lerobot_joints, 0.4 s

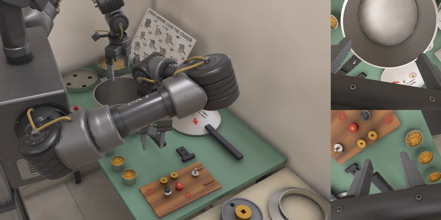R joints 111 12 -107 131 -68 7 129, 375 -95 197, 0 0 -100, -98 20 0, 44. L joints 129 41 -120 138 -67 17 134, 384 275 258, 0 0 -100, 75 66 0, 104. Torso joints 747. Base. Camera 63 -847 988, 33 71 -62, 92 -40 3
{"right_j1.pos": 110.6, "right_j2.pos": 12.2, "right_j3.pos": -106.9, "right_j4.pos": 130.6, "right_j5.pos": -67.7, "right_j6.pos": 7.2, "right_j7.pos": 128.6, "right_grip.pos": 40, "left_j1.pos": 128.8, "left_j2.pos": 41.4, "left_j3.pos": -120.5, "left_j4.pos": 137.9, "left_j5.pos": -67.1, "left_j6.pos": 16.8, "left_j7.pos": 133.7, "left_grip.pos": 95, "t1.pos": 746.6, "forward.pos": 0.0, "left.pos": 0.0, "turn_left.pos": 0.0}

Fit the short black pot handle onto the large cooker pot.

{"right_j1.pos": 110.7, "right_j2.pos": 12.3, "right_j3.pos": -106.8, "right_j4.pos": 130.7, "right_j5.pos": -67.7, "right_j6.pos": 7.4, "right_j7.pos": 128.7, "right_grip.pos": 40, "left_j1.pos": 122.5, "left_j2.pos": 31.9, "left_j3.pos": -119.2, "left_j4.pos": 131.1, "left_j5.pos": -64.4, "left_j6.pos": 13.8, "left_j7.pos": 102.3, "left_grip.pos": 43, "t1.pos": 745.4, "forward.pos": 0.0, "left.pos": 0.0, "turn_left.pos": 0.0}
